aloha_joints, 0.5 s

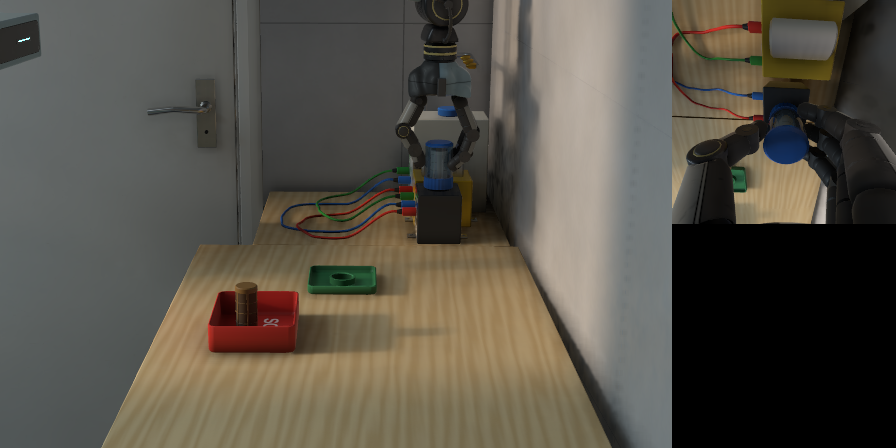R joints -18 68 -2 57 2 55 11, 902 259 154, 0 1 -100, 100 9 0, 45, tips 0 -33 175, 30 26 177, 0 35 178, -30 26 177. Torso joints 712. Base. Camera 953 -1756 585, -11 96 -27, 99 12 0
[-0.311, 1.184, -0.029, 1.000, 0.039, 0.954, 0.183, 0.30, 0.000, -0.033, 0.175, 0.030, 0.026, 0.177, 0.000, 0.035, 0.178, -0.030, 0.026, 0.177, 0.712, 0.000, 0.000, 0.000]

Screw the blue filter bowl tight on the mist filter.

[-0.399, 1.196, -0.216, 0.996, 0.252, 0.971, 1.027, 0.20, 0.000, -0.022, 0.173, 0.030, 0.024, 0.177, 0.000, 0.022, 0.176, -0.030, 0.025, 0.176, 0.712, 0.000, 0.000, 0.000]
